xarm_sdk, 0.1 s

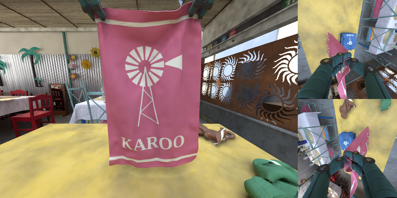R 462 -113 1265, 50 15 -85, -86 3 -50, 0, tips 0 -5 145, 12 2 147, -12 1 147. L 464 121 1258, 49 -13 -86, 87 3 49, 0, tips 0 2 144, 12 2 145, -12 -4 147. Base. Head 0 10. Camera 201 0 1099, 98 0 -17, 0 -100 0
right.set_servo_cartesian([462.1, -113.3, 1264.9, -149.5, 8.5, -87.1])
right.set_gripper_position(0)
right.move_thumb(0.0, -5.0, 145.1)
right.move_index(11.5, 1.7, 146.8)
right.move_middle(-11.5, 0.6, 146.6)
left.set_servo_cartesian([463.5, 121.2, 1258.5, 150.5, 7.6, 87.8])
left.set_gripper_position(0)
left.move_thumb(0.0, 1.8, 144.0)
left.move_index(11.5, 1.9, 144.7)
left.move_middle(-11.5, -4.3, 147.3)
base.move(0.0, 0.0, 0.0)
head.move(0.0, 10.1)

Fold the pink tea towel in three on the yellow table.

right.set_servo_cartesian([462.1, -113.1, 1264.9, -149.5, 8.4, -87.1])
right.move_thumb(0.0, 18.9, 130.2)
right.move_index(11.5, -18.9, 135.2)
right.move_middle(-11.5, -19.3, 134.9)
left.set_servo_cartesian([463.6, 121.5, 1258.5, 150.5, 7.6, 87.8])
left.move_thumb(0.0, -20.3, 130.2)
left.move_index(11.5, 17.4, 135.6)
left.move_middle(-11.5, 17.4, 135.7)
base.move(-1.8, 23.1, 0.0)
